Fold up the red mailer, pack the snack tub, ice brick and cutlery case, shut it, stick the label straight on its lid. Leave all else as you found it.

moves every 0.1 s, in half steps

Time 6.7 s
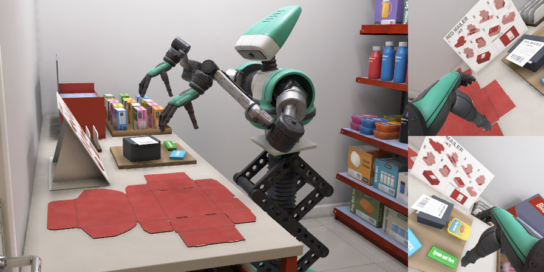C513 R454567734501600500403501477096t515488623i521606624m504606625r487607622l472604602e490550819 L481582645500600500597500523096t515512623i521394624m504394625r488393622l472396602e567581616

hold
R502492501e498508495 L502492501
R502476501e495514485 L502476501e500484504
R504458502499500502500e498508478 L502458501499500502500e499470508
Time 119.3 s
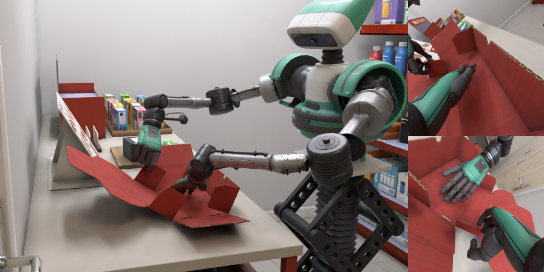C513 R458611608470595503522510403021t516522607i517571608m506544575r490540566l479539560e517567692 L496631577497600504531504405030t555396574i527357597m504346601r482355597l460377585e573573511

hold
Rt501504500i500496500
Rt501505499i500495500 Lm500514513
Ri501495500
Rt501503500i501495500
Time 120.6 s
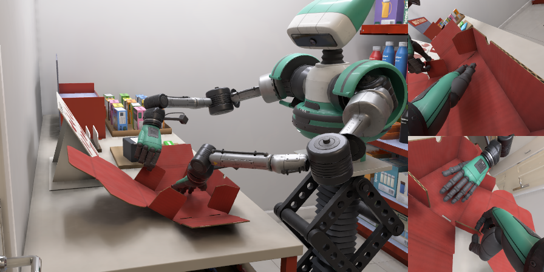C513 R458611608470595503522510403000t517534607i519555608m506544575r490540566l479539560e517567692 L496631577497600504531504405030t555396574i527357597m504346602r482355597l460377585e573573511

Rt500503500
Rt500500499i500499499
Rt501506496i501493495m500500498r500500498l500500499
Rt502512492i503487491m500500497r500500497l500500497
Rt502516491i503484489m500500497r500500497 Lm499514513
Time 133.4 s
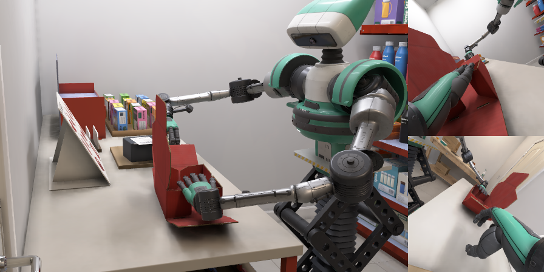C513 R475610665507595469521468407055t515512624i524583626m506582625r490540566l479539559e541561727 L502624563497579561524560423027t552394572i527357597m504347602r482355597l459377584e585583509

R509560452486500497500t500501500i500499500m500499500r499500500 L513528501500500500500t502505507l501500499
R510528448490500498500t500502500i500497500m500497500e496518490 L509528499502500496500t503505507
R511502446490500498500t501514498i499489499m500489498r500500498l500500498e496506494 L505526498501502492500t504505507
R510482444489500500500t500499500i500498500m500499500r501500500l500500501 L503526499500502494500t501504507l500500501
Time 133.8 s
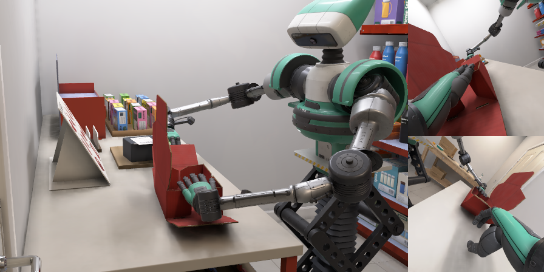C513 R478617654509591460520459411036t516524623i523575625m506574624r490540565l479539558e540566724 L502624563501579562526559424028t551395575i527357597m504347602r482355597l460377582e585583509

R510478444486500497500m500502501r500500501l500500501 L498528499t499503506
R510476444484500496500r500500501 Ll500501502
R508478443483500495500i500501500 Ll500501503
R508480445478500495500
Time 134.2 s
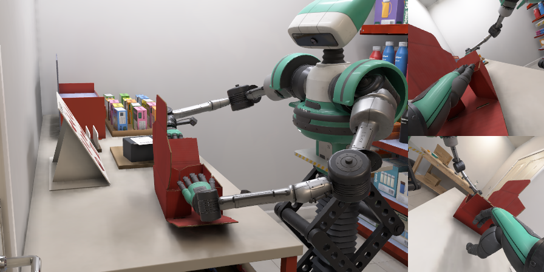C513 R481612642511586450519449416048t515515624i523579626m506578626r490540566l479539560e539568723 L502624562500578562525560424028t551395575i527357597m504347602r482355597l461376583e584583509

R506484448476500495500
R506488453476500495500 Lt499503504l499502502
R505492457479500493500m501501499 Ll499502503
R504494465483500495500 Lt499502504
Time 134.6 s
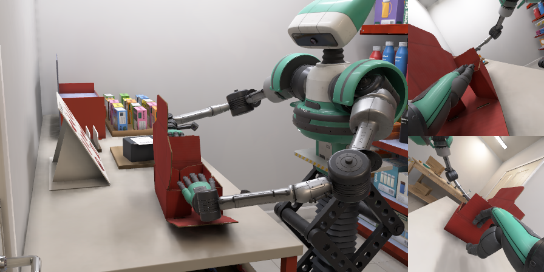C513 R483608632514576437516435426048t515515624i523578626m506577625r490540566l479539560e539572720 L502624563500579562525560424029t550395575i527357597m504347602r482355597l461376584e584583509

R502496473488500497500 Lt499502504l498502503
R501498483 L503530499500498494500t499502504
R497500492498500499500m500502501 Ll498503503
Rm500503501 Ll499504505
hold
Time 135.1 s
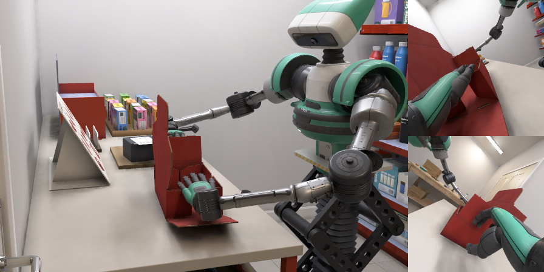C513 R483607629515573434516432428048t515515624i523578626m507578625r490540566l479539560e539574719 L502624562499579562525560424028t551395575i527357597m504347602r482355597l460377586e584583509

R498504495e503510497 Lt500502503l499503502
R501504483496500498500m499502500e504522491 Ll499504504
R504504469493500497500e504530484 L502530501501500492500l499502502
R504506465491500496500e503532482 Lt500502503l499500499
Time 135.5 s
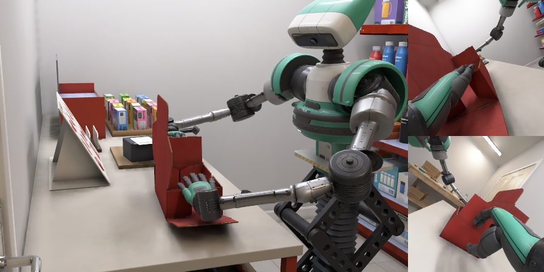C513 R484608626515571432515430430048t515515624i523578626m506579625r490540566l479539560e539578717 L502624562499579562525560424028t551395575i527357597m504347602r482355597l460379587e584583509

R502508468492500499500m500501501e504530480
R501510472494500500500e503526482 Lt500501502l499500499
R501510477494500498500e504520484 Ll499500500
R501512481e502514490 Ll499499500
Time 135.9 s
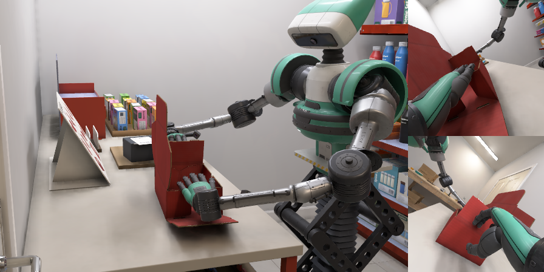C513 R485608622516567427515426435046t515515624i523575625m506577625r490540566l479539560e540583714 L502624563500579562525560424028t552395574i527357597m504347602r482355597l460377584e584583509

Ri501504500 Ll500499500
Ri501505501 Ll500501502
Rm500504501 Ll500503503
Ri501506501 Ll500504504
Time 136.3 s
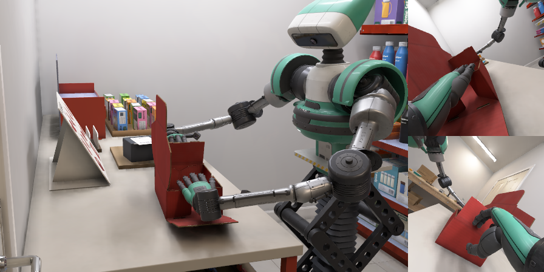C513 R485608622516566426514425436046t515515624i524575625m506577625r490540566l479539560e540584713 L502624563499579562525560424028t552395574i527357597m504347602r482355597l460376583e584583509

hold
Ri501507501m500505501 Lt498502504l500503503
Ll500503503
R500510485i501508501 Ll500503503
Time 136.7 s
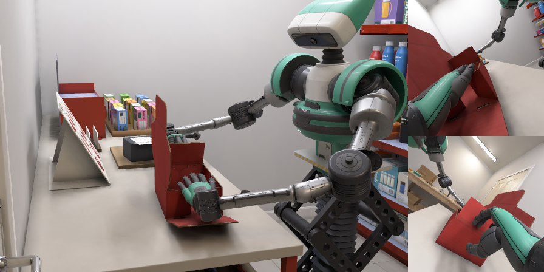C513 R485608622516566427514425436047t515515624i524576625m506578625r490540566l479539560e540584713 L502624563500579562525560424028t551395574i527357597m504347602r482355597l461378586e584583509

R501512481 Ll499502503
R503516477
R504518476i500508501
R504518476i500509501m500504501 L503528497502500490500l499501501
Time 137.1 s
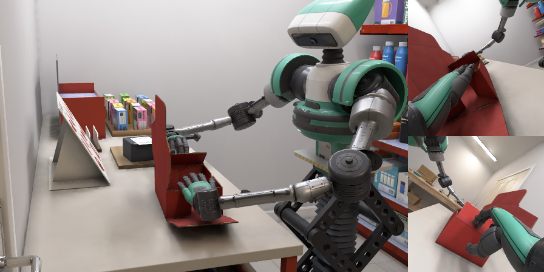C513 R486609620516566426514425436049t515515624i524582626m506577624r490540566l479539560e540585712 L502624563499579562525560424028t551395575i527357597m504347602r482355597l460378586e584583509

R501518481i500501500 L503522497502500484500l499500501
R500516485i500496499 L503518499504500480500
Ri500494499m500503502 L502514501504500480500t500501501
R499512493m500500502 L500514500504500480500t500500501
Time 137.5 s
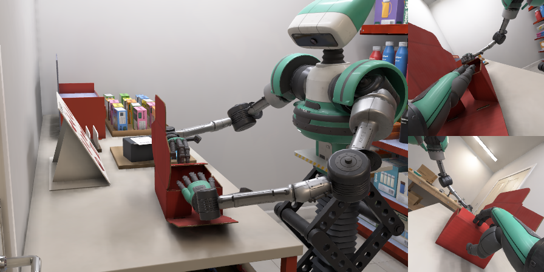C513 R486610618516566427515425436052t515515624i524581625m506583625r490540566l479539560e540586712 L503623563504578562528559424030t550397577i527357597m504347602r482355597l460376584e584583509

Ri500496500m500498501 L501516498l499503503
Rm500496501 Lt504499498l499503503e492498503
Ri499495500m500495500 L499520497503498488500t504500498
Rm500494500 L499518497t502499498
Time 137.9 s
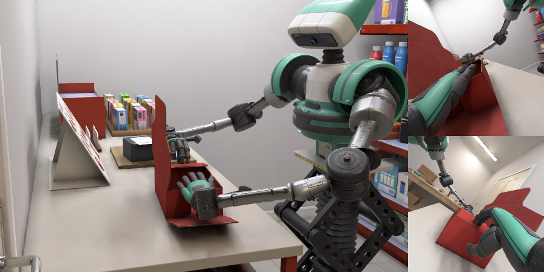C513 R486610618516566427514425436052t515515624i524581625m506584626r490540566l479539560e540586712 L503623563506578563529559424030t554396576i527357597m504347602r482355597l461377585e583582509

Ri499495500m500493500 Lt501499498l498501501
Ri500495500m500493499 Lt501500499
Ri500495500m500492499 Lt500500499
Ri500495500m501492499 Lt501501500l498502502
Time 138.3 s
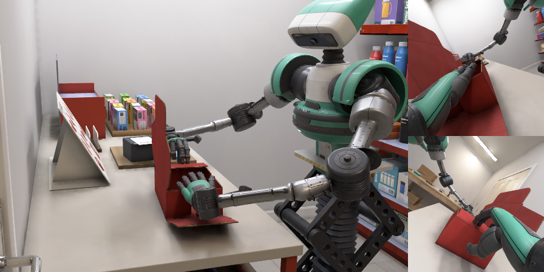C513 R486610618516566427515425436051t515515624i524579626m506582626r490540566l479539560e540586712 L503623563506578563529559424029t555396574i527357597m504347602r482355597l461377585e583582509

R496510498m501491498 Lt501500500
Ri499495499m500491498
Rm500490498 Lt499499500l498502502
Ri499495499 L501516498504500484500
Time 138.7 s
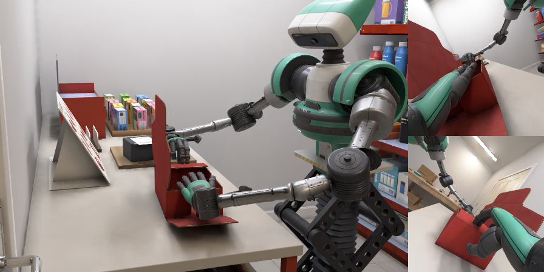C513 R486610618516566427515425436050t515515624i524578625m507581626r490540566l479539560e540586711 L503623563506578563529559424030t557396574i527357597m504347602r482355597l460377585e583582509

Rm500490498 L501512498506500481500t501500500l498502502
Rm500490498 L501512498504498480500t499500500
Ri500496500
R496516500m500489498 Lt497499500
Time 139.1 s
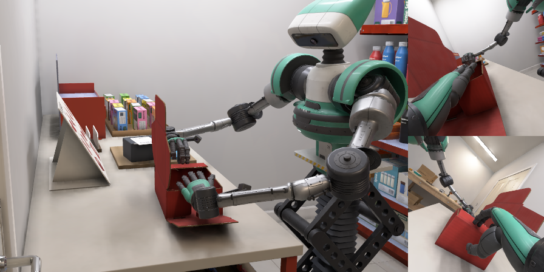C513 R486610617516566427515425436049t515515624i523578625m507580626r490540566l479539560e540586711 L503622563509577563532558425030t556397574i527357597m504347602r482355597l460377585e583581509

R496520500 Lt501500500
R496524500506500500500 L498518499505500489500t501500500
R495524502m499488497 Lt502501500
R495524502511500500500
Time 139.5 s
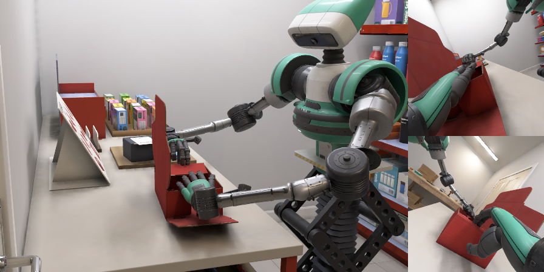C513 R486611618516566427515425435050t515515624i524579625m507580626r490540566l479539560e540586711 L503622563509577563532558425029t556396574i527357597m504347602r482355597l460377585e583581509

R495524502513500501500 Lt499500500l498502502
R495522502m500488497
Ri500493500
R495520502506502500500
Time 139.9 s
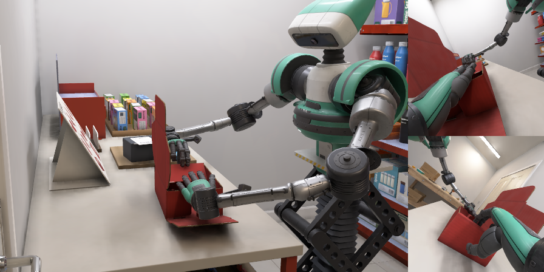C513 R486612618516569429516428433050t515515624i524580625m507579625r490540566l479539560e539585711 L503622563509577564532558425029t555396574i527357597m504347602r482355597l460377585e583581509

hold
Ri499492500m499488498
Ll498501502
hold
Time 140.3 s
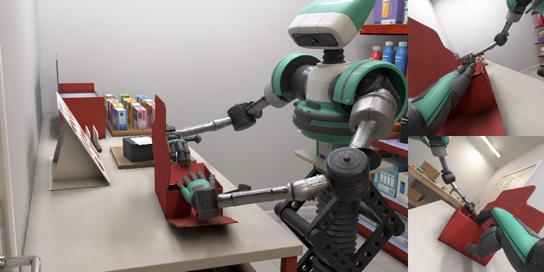C513 R486612618515570430516428432049t515515624i524580626m507579625r490540566l479539560e539585712 L503622563509577564532558425029t555396574i527357597m504347602r482355597l460377585e583581509

Ri499492499m499487497
Ll499503504
Ri499492499 Ll499504504
Rm500488498 Ll499505505
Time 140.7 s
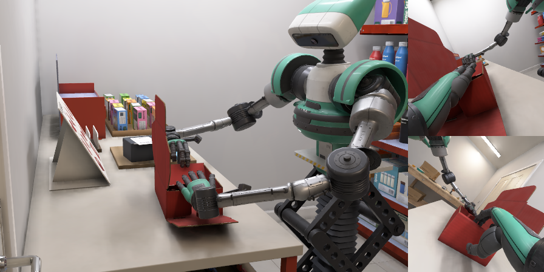C513 R486612617515570430516428432049t515515624i523579625m506578625r490540566l479539560e539585712 L503621563509577564531558425029t555396574i527357597m504347602r482355597l460377586e583581509

Ll498501501
Ri500492499
Ll498499498
Ll498501500
